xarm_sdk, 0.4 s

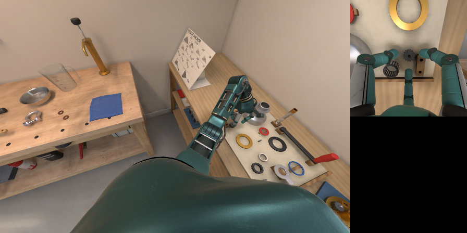R 315 -478 73, -20 4 -98, 46 88 -6, 49, tips 0 -32 153, 29 16 152, -29 17 153. Base. Camera 97 -24 640, 53 -19 -83, -33 -94 0
arm.set_servo_cartesian([315.0, -478.3, 72.7, -176.5, -11.4, 151.6])
arm.set_gripper_position(282)
arm.move_thumb(0.0, -32.4, 152.6)
arm.move_index(28.5, 16.5, 152.3)
arm.move_middle(-28.6, 16.5, 152.7)
base.move(0.0, 0.0, 0.0)

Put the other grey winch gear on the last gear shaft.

arm.set_servo_cartesian([314.0, -486.5, 72.8, -187.0, -2.0, 155.7])
arm.set_gripper_position(281)
arm.move_thumb(0.0, -32.0, 152.6)
arm.move_index(28.7, 16.4, 152.3)
arm.move_middle(-29.0, 16.2, 152.6)
